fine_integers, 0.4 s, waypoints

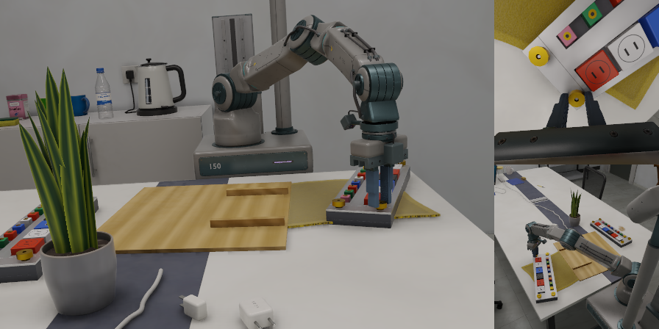R 676 300 53, 0 0 -100, -59 81 0, 25. Base. Camera 1643 87 355, -97 -4 -22, -3 100 -7
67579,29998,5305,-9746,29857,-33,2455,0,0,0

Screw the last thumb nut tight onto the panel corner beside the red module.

67583,30018,5142,-6444,30753,-47,3955,0,1,0
